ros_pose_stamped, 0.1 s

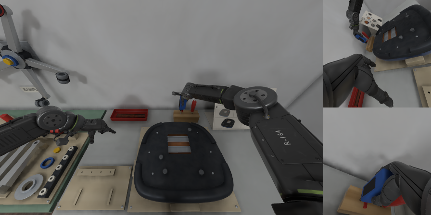R 731 -141 961, 9 10 -99, 97 -25 6, 36, tips 1 13 103, 19 59 105, 5 64 105, -12 66 103, -23 57 92. L 417 268 1010, 0 0 -100, -53 85 0, 60, tips 13 10 103, 13 -88 104, 5 -37 63, -9 -34 56, -18 -33 50. Base. Head 0 42. Camera 139 1 1444, 74 0 -67, 0 -100 0
right_pose: {position: {x: 0.7308, y: -0.1410, z: 0.9609}, orientation: {x: -0.788, y: -0.612, z: -0.066, w: 0.011}}
right_gripper: {position: 0.0360}
right_thumb: {thumb_x: 0.0008, thumb_y: 0.0130, thumb_z: 0.1029}
right_index: {index_x: 0.0193, index_y: 0.0590, index_z: 0.1052}
right_middle: {middle_x: 0.0046, middle_y: 0.0642, middle_z: 0.1054}
right_ring: {ring_x: -0.0116, ring_y: 0.0665, ring_z: 0.1026}
right_little: {little_x: -0.0233, little_y: 0.0574, little_z: 0.0919}
left_pose: {position: {x: 0.4174, y: 0.2676, z: 1.0096}, orientation: {x: 0.277, y: -0.961, z: 0.001, w: 0.001}}
left_gripper: {position: 0.0601}
left_thumb: {thumb_x: 0.0129, thumb_y: 0.0105, thumb_z: 0.1033}
left_index: {index_x: 0.0126, index_y: -0.0878, index_z: 0.1042}
left_middle: {middle_x: 0.0051, middle_y: -0.0366, middle_z: 0.0625}
left_ring: {ring_x: -0.0087, ring_y: -0.0341, ring_z: 0.0555}
left_little: {little_x: -0.0181, little_y: -0.0330, little_z: 0.0502}
base: {forward: 0.0000, left: 0.0000, turn_left: 0.000}
head: {pan: -0.001, tilt: 0.732}

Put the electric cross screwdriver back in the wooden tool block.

right_pose: {position: {x: 0.7303, y: -0.1412, z: 0.9534}, orientation: {x: -0.788, y: -0.612, z: -0.066, w: 0.009}}
right_gripper: {position: 0.0216}
right_thumb: {thumb_x: 0.0032, thumb_y: 0.0356, thumb_z: 0.0983}
right_index: {index_x: 0.0185, index_y: 0.0495, index_z: 0.1029}
right_middle: {middle_x: 0.0040, middle_y: 0.0550, middle_z: 0.1029}
right_ring: {ring_x: -0.0114, ring_y: 0.0621, ring_z: 0.1022}
right_little: {little_x: -0.0233, little_y: 0.0573, little_z: 0.0919}
left_pose: {position: {x: 0.4169, y: 0.2676, z: 1.0096}, orientation: {x: 0.277, y: -0.961, z: 0.001, w: 0.001}}
left_gripper: {position: 0.0604}
left_thumb: {thumb_x: 0.0133, thumb_y: 0.0100, thumb_z: 0.1033}
left_index: {index_x: 0.0126, index_y: -0.0891, index_z: 0.1041}
left_middle: {middle_x: 0.0055, middle_y: -0.0366, middle_z: 0.0630}
left_little: {little_x: -0.0179, little_y: -0.0331, little_z: 0.0502}
base: {forward: 0.0001, left: 0.0000, turn_left: 0.000}
